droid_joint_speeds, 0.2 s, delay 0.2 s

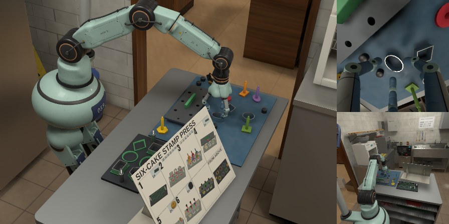R joints -1 47 67 0 60 -14, 626 8 56, 1 0 -100, 97 25 1, 56, tips 0 -36 147, 31 18 147, -31 18 147. Torso joints 303. Base. Camera 869 -1511 1211, -23 76 -61, 95 30 2

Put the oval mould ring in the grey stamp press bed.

[0.00, 0.04, 0.07, 0.00, -0.12, -0.01, 0.60, 0.000, 0.000, 0.000, 0.000, 0.000, 0.000, 0.000, 0.000, 0.000, 0.000, 0.000, 0.000, 0.00]
